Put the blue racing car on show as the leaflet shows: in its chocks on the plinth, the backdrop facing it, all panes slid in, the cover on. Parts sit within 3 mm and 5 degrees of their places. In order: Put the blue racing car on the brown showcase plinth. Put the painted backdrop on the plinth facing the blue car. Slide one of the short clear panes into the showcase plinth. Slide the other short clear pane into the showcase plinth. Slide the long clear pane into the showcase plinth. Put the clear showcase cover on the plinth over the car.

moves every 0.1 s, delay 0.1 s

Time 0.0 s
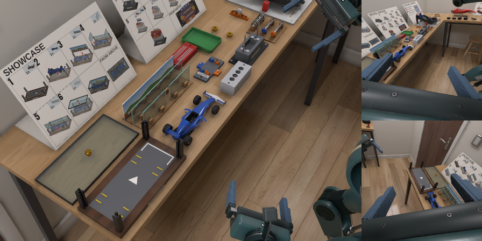C549 R569664462416537459446457572110e637699531 L541708377511525596594530482110e596735308

hold
B501501502
B505505505
B509511511
B514517517
B518522523
B522527527
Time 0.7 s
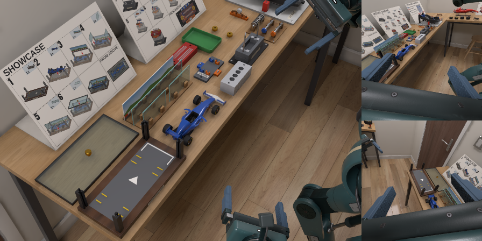C549 R565664460417536457444457571110e628699530 L538708374509525596594530484110e594735305

B525531531
B528534534
B530536537
B531538538
B531539539
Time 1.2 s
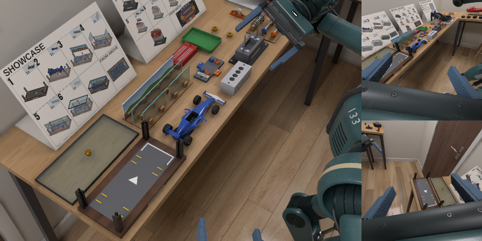C549 R538664443423537447436457564110e594699521 L522708354497525597595530495110e586735294

B531539539
B530538539
B529536537
B527534534
B525530531
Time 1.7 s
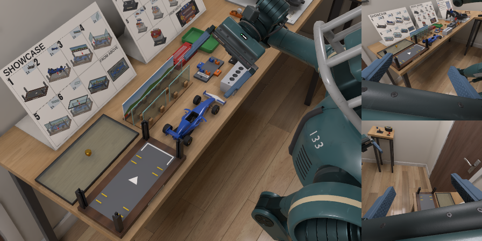C549 R509664419431537437428457554110e555699505 L506708329483525595595530509110e578735279

B521526527
B517521522
B513516516
B509510511
B505505505
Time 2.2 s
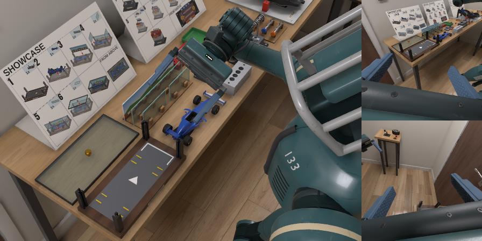C549 R493664402437537431423457547110e531699491 L498708312475525594594530517110e574735268

hold
hold
hold
hold
R501508507500501498474
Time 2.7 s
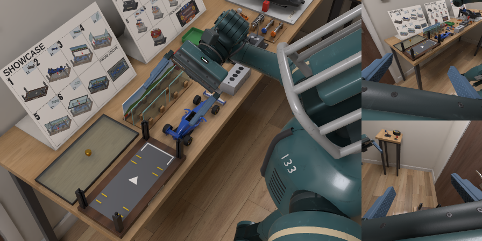C549 R492664400438537431423457547110e528699490 L497708310474525593594530518110e574735268

R503517516501501497500
R506527527502501495500
R507535535502502493500
R508541540502503491500
R508542541502503491500
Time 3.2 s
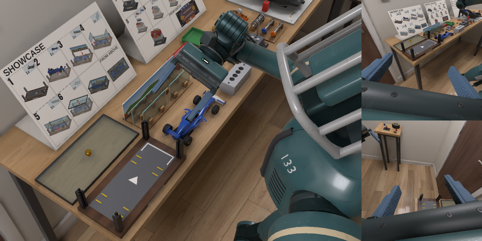C549 R493675410439542433421462547084e538706497 L497708310474525593594530518110e574735267

R508542541502503491500
R508543541502503491500
R508543541503503491500
R508542542503503491500e555505511
R508542541502503491500
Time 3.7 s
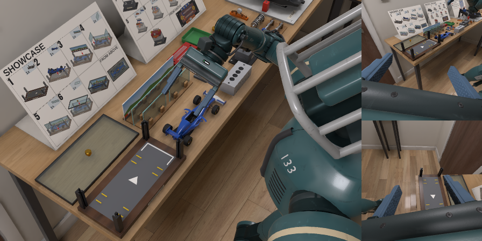C549 R497697432443554438418473551084e568715509 L497708310474525593594530518110e574735267

R509543541502502491500
R509543541503502491500
R508543542503503491500e537498499
R508543542503503491500e529506495
R509543541502503491500
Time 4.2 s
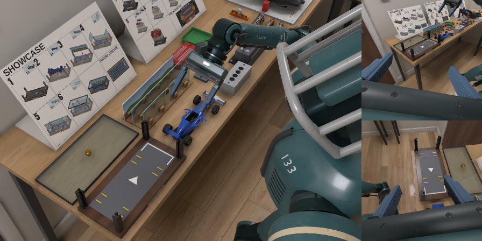C549 R501716451449563442417482553084e593715511 L497708310474525593594530518110e574735267

R509543541502503491500
R509543541503503491500
R509542541503503492500
R509542541502503492500
R508540540502502493500
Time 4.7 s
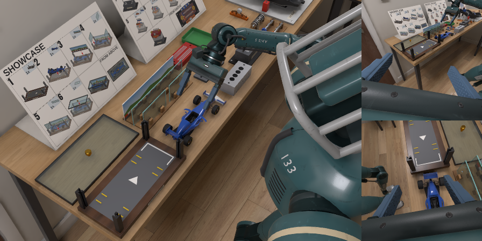C549 R506738473457573447418493557084e602719507 L497708310474525593594530518110e574735267

R507538537502502494500
R506529528502502495500
R504520519
R502510510
hold
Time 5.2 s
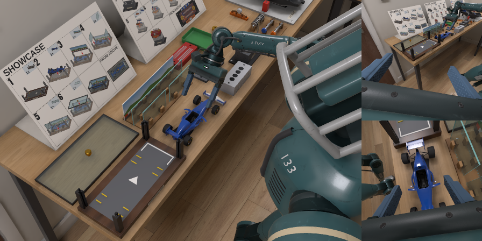C549 R509757491463578450420500560084e604721506 L497708310474525593594530518110e574735268

hold
R500499500500500499500
hold
hold
R499508494
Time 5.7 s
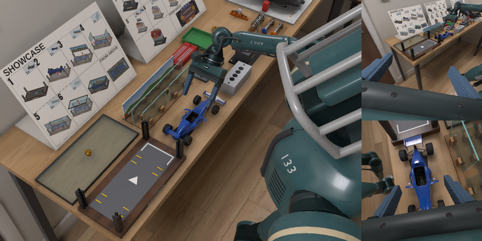C549 R509758493463579451420500560084e603721506 L497708310474525593594530518110e574735267

R497516489500501501500
R493523484
R490526483
R489525483
R490521486
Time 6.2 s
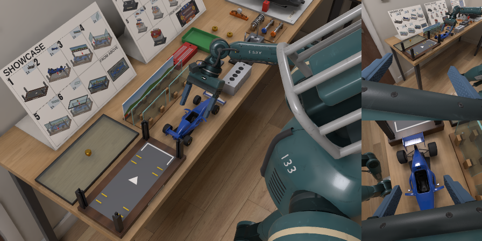C549 R507767487462579451420500561084e602725504 L497708310474525593594530518110e574735267

R493516491
R496513495
R498508498
hold
hold
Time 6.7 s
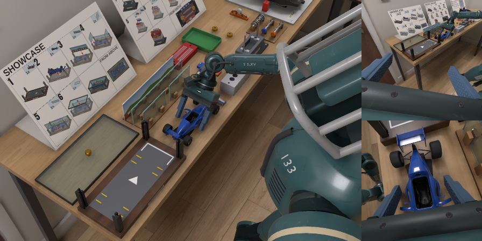C549 R504775482462578451420500561084e599730502 L497708310474525593594530518110e574735267

R501500500500500500460
R501500500500500500460
R500499500500500500460
R500499500500500500460
R500500500500500500460
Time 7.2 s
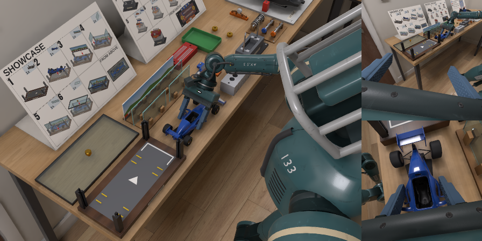C549 R504775482462578451420500561063e599730502 L497708310474525593594530518110e574735267

R500500500500500500490
R500500500500500500490
R500500500500500500490
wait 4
R500491500
R500481499
R500468499e500490506
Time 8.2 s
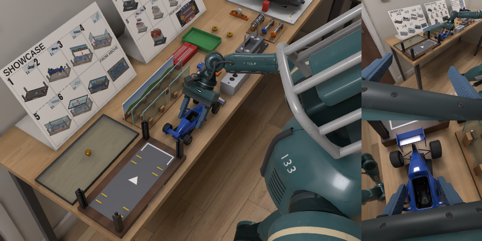C549 R504773482462579451421500561062e599729503 L497708310474525593594530518110e574735267

R499459500
R499451501
R498448498
R490457486
R480471472
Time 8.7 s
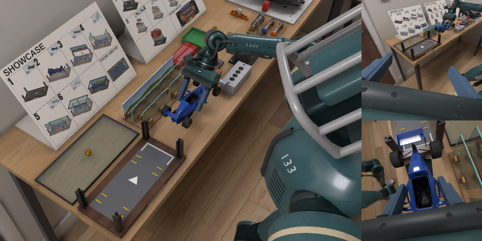C549 R503750482462579451421499561062e598721507 L497708310474525593594530518110e574735268

R472486462500499500500
R468495457
R466499456e453525485
R466500455500499501500
R466500455
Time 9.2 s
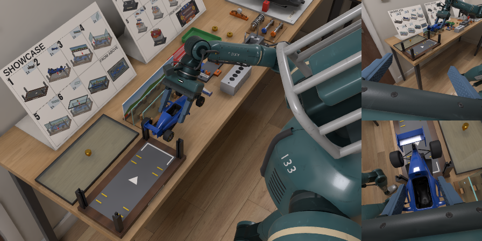C549 R490745463463579451420500560062e579726506 L497708310474525593594530518110e574735268

R467500455500499500500
R467500455499499500500
R467500455
R467500455500499501500
R467500456
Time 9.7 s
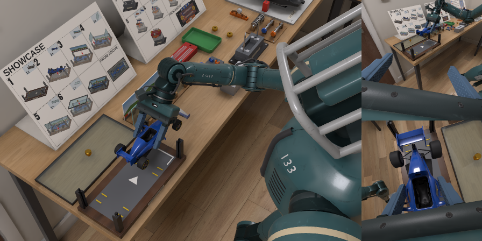C549 R470745437464579450418500558062e555733494 L497708310474525593594530518110e574735267

R468500458500499500500
R471501462e468501469
R480506474
R490511486
R497509496499500501500
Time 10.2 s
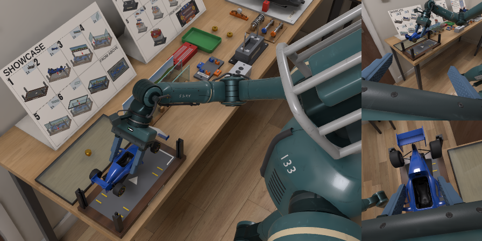C549 R457746419465579450418500557062e537734479 L497708310474525593594530518110e574735267

hold
hold
hold
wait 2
R501508500
R502516500
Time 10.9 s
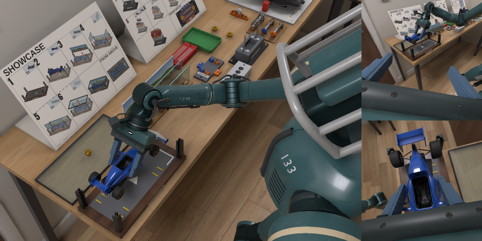C549 R456748418465578449418500557062e538735478 L497708310474525593594530518110e574735267

R502525500
R500528501
R500532500
R500531500
R501525500
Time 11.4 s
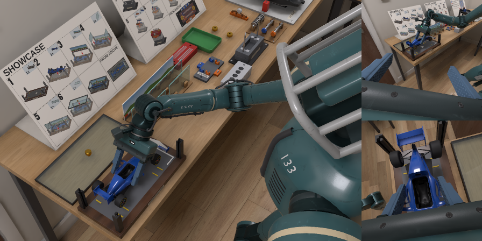C549 R457760418465578449418500557062e542739477 L497708310474525593594530518110e574735267

R501518500
R500512500
R500509500
R500505500
hold
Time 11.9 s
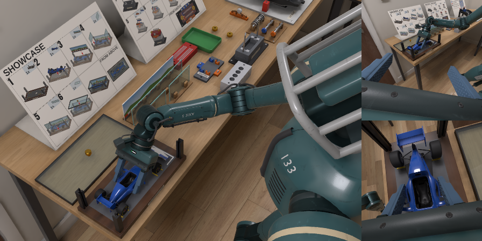C549 R457770418465578449418500557062e544742476 L497708310474525593594530518110e574735267

hold
R501503500500499499518
hold
hold
hold
hold
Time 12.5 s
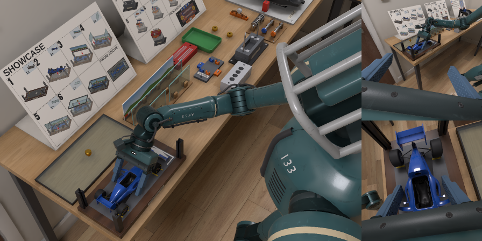C549 R457770418465578448417500556080e544742476 L497708310474525593594530518110e574735267

hold
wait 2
R500490500
R500479500
R500465500e492492502
R500456501500500500460
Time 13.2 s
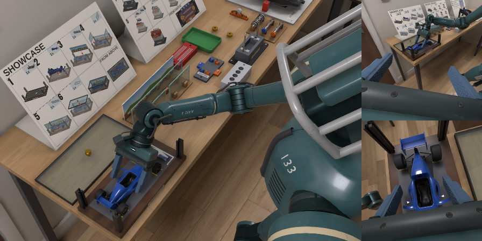C549 R457765418465578449417500556080e543740477 L497708310474525593594530518110e574735267

R500450504500500500460
R501452512500500500460
R503468528500500500460
R505486544499500500465
R506497553
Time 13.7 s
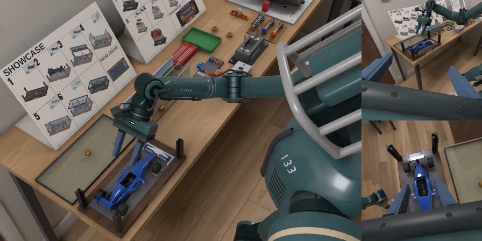C549 R458744424465578449417500556048e539733482 L497708310474525593594530518110e574735267

R506499555e520496521
R506499554499500501500
R506499553
R506499554
R506500554499500500500
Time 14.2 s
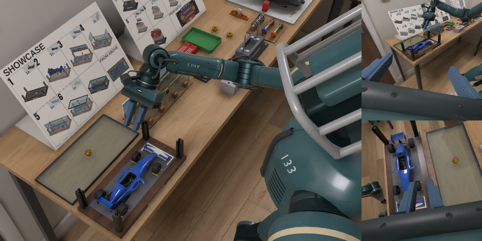C549 R461743452464577447417500556022e549730493 L497708310474525593594530518110e574735267

R505499554499500501500
R506499554
R506499554
R506499553499500500500
R505498554499500501500e499489505
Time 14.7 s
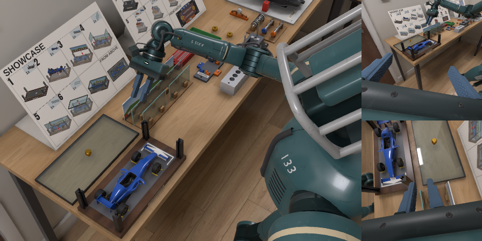C549 R464743480463576446417500556022e555724500 L497708310474525593594530518110e574735267

R506499553
R506499551
R505499547500500500500
R504499536
R502500524500500500500
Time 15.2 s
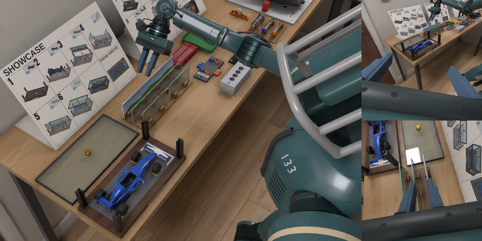C549 R467742509463575445417500556022e552716503 L497708310474525593594530518110e574735268

R501501512
hold
R500500500
hold
R500501500
R499508499
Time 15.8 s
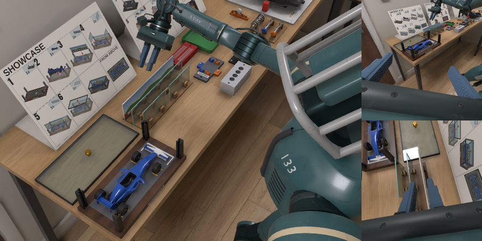C549 R467742513463575445417500556022e550713503 L497708310474525593594530518110e574735268

R498517497499500501500
R497528495
R497534495
R498532497
R499527499
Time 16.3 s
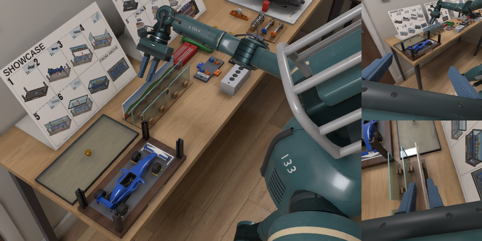C549 R466754512462574444417500556022e550717501 L497708310474525593594530518110e574735268

R500520500
R500515500
R500508500
hold
hold
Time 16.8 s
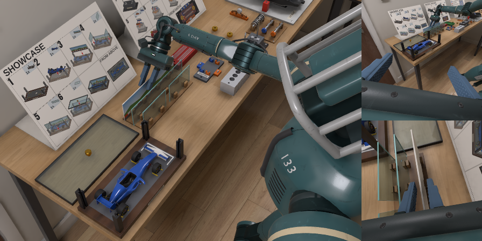C549 R466762512462574444417500556022e549719499 L497708310474525593594530518110e574735268

R500500501500500500478
hold
R500500500
hold
hold
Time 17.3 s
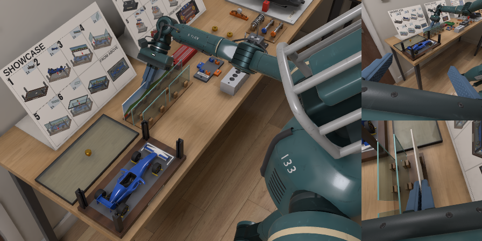C549 R466762512462574444417499556003e549719499 L497708310474525593594530518110e574735268

hold
R500491500
R500480500
R500467500
R500458499
R499450498
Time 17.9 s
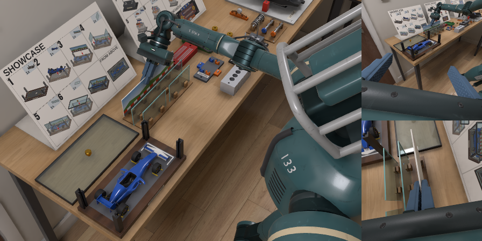C549 R466755512462574444417499556002e550717501 L497708310474525593594530518110e574735268

R498449493e498488504
R493463476
R489480458
R486493447
R486498445
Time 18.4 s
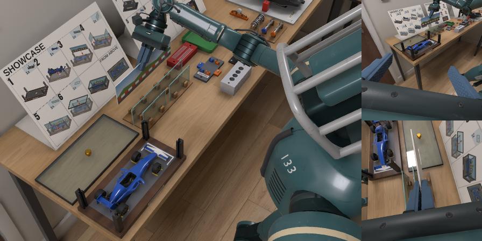C549 R464735505462574445417499556002e550715502 L497708310474525593594530518110e574735267

R485500445
R485500445
R485500445e488513485
R486500445e486513483
R486500446
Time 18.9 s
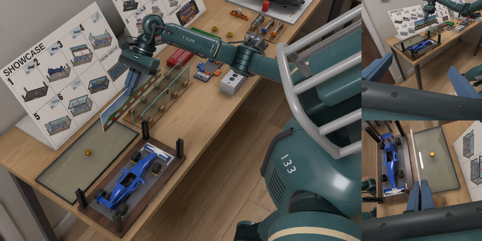C549 R456734474462574444417500556002e547721497 L497708310474525593594530518110e574735267

R486500445
R486499445
R485499446
R486499448
R488501452
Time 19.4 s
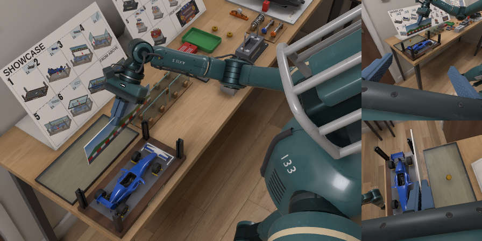C549 R449734445462574444417500556002e537725487 L497708310474525593594530518110e574735267

R491504466
R495507481e495506488
R498506493
hold
hold
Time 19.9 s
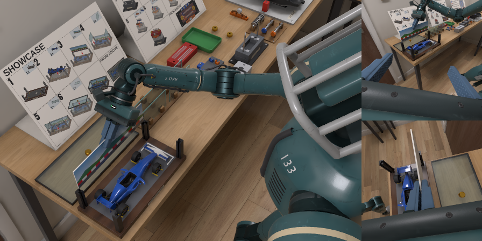C549 R445736429462574444417500556002e532727479 L497708310474525593594530518110e574735267

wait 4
R501500501
hold
hold
hold
R499503500
R499507500500501500500
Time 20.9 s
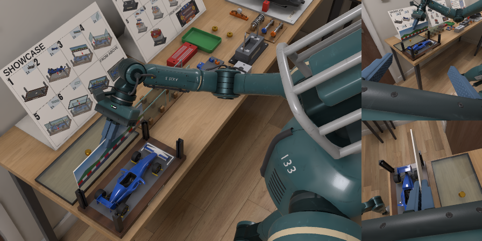C549 R445736430462574444417500556002e532727480 L497708310474525593594530518110e574735267

R500510500
R501512500
R500517500
R500522500
R500527500
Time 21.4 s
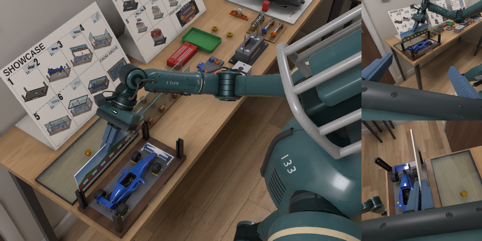C549 R445742430462574444417500556002e533729479 L497708310474525593594530518110e574735267

R500531500
R500528500
R500522500
R500515500
R500511500
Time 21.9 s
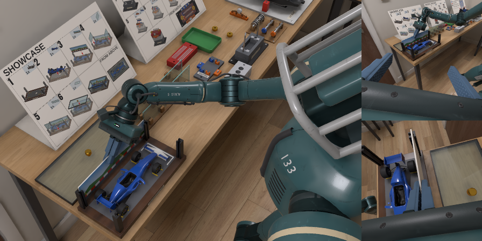C549 R445755430462574444417500556002e537734478 L497708310474525593594530518110e574735267

R500506500
hold
hold
R500502500500500500514
hold
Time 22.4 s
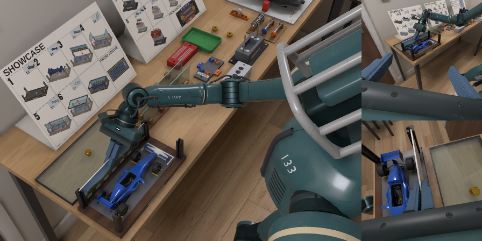C549 R445758429462574444417499556002e537735478 L497708310474525593594530518110e574735267

hold
hold
hold
hold
R500489501
R501477502500500500506
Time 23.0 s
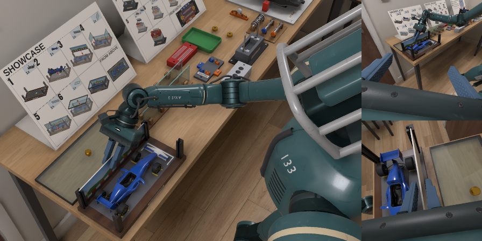C549 R445759429462574444417500556016e537735478 L497708310474525593594530518110e574735267

R503464506e496490506
R507461514
R515473530501500500500
R522490545501500499500
R526500552
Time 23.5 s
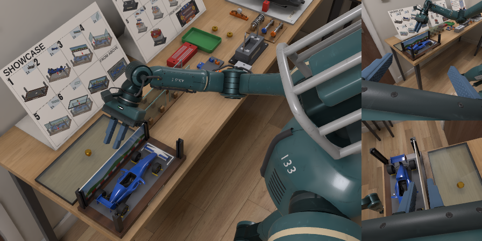C549 R448744436461574445418499557022e538730483 L497708310474525593594530518110e574735267

R526501552501500499500
R526502552e529497522
R526501552501499499500e528496520
R526501552501499499500
R526501552501500499500
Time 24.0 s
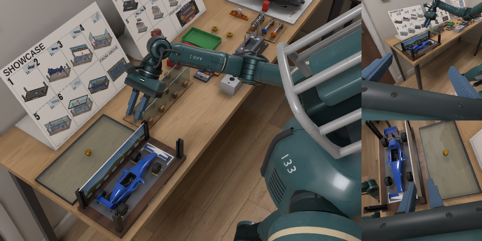C549 R463744466462575446417499556022e553728496 L497708310474525593594530518110e574735268

R525501550501500499500
R523501546501500499500
R518501536
R513501525501500499500
R506501512
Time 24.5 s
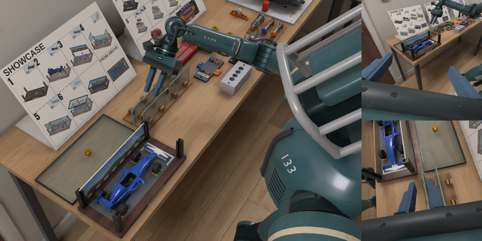C549 R474744489463577447417499556022e565723504 L497708310474525593594530518110e574735267

R502500504
hold
hold
hold
R498507498
R497515496
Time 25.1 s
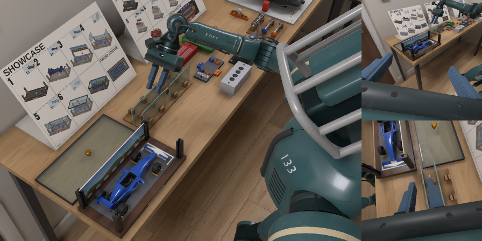C549 R475744491464577448417499556022e566723505 L497708310474525593594530518110e574735267

R497524495
R497527496
R499526498
R500521500
R500516500e500508495
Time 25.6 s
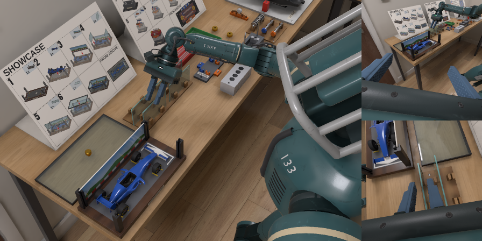C549 R474755489464577448417499556022e567726503 L497708310474525593594530518110e574735267

R500512500
R500507500
hold
hold
R500499500500500500478
hold
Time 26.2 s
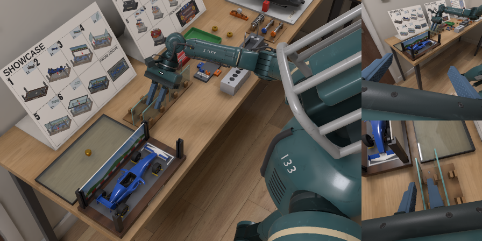C549 R474761489464577448417499556022e567729502 L497708310474525593594530518110e574735267

hold
R500500500
hold
hold
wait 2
R500492500
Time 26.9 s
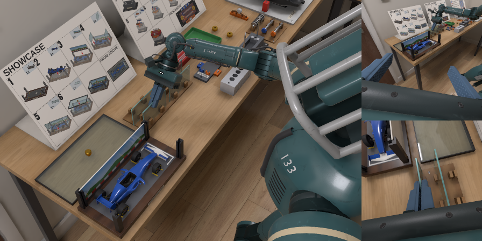C549 R474761489464577448417499556002e567729502 L497708310474525593594530518110e574735267

R500482500
R500469500
R500460500
R500452500500501500500
R498450496500502500500
